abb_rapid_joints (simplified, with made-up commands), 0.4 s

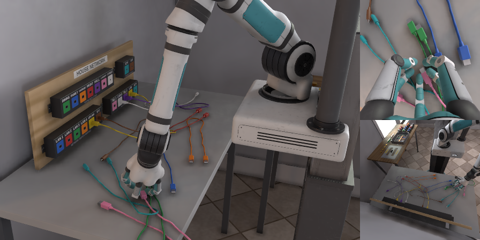R joints -49 44 120 -58 36 -28, 418 225 27, 32 -38 -87, -56 66 -50, 30, tips 0 -23 147, 21 -6 147, 14 18 146, -14 18 147, -21 -7 147. Torso joints 731. Base. Camera -9 1155 707, 29 -86 -41, -94 -33 3
MoveAbsJ [-49.0,44.1,120.0,-57.8,35.5,-27.8], v10, fine, tool0;
g_MoveTo 30.1;
Set_thumb [0.0,-23.0,146.5];
Set_index [21.3,-6.5,146.5];
Set_middle [13.9,18.3,146.4];
Set_ring [-14.4,18.1,146.6];
Set_little [-21.1,-6.7,146.8];
Set_torso [730.7];
Set_base [0.0,0.0,0.0];

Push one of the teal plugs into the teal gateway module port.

MoveAbsJ [-48.8,43.8,120.2,-57.8,35.5,-28.0], v10, fine, tool0;
g_MoveTo 44.8;
Set_thumb [0.0,-29.9,146.6];
Set_index [28.7,-9.0,146.6];
Set_middle [15.2,27.2,144.7];
Set_ring [-14.4,26.1,144.6];
Set_little [-28.5,-9.2,146.9];
Set_base [0.1,0.0,0.0];
